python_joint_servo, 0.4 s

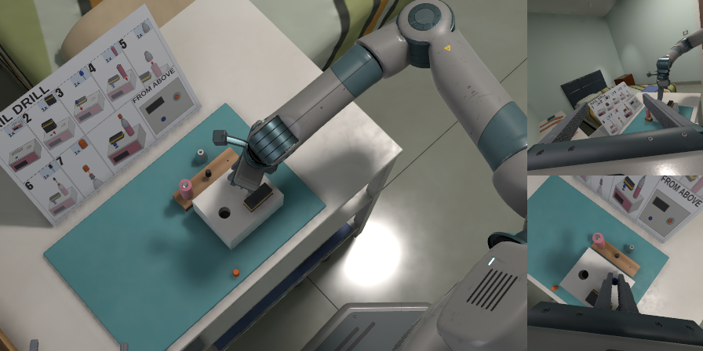R joints 77 26 -94 109 -120 76 62, 592 -33 111, 26 13 -96, 43 -90 -1, 13. L joints 3 33 47 122 105 -81 134, 489 414 388, 70 -71 -7, -70 -68 -21, 128. Torso joints 720. Camera 178 327 1721, 22 -23 -95, -72 -70 1
right.servo_j([1.336, 0.454, -1.644, 1.909, -2.090, 1.322, 1.077])
right.gripper.move(0.013)
left.servo_j([0.053, 0.578, 0.817, 2.132, 1.826, -1.409, 2.347])
left.gripper.move(0.128)
torso.move(0.720)

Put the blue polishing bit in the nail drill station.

right.servo_j([1.320, 0.453, -1.652, 1.900, -2.109, 1.311, 1.075])
right.gripper.move(0.000)
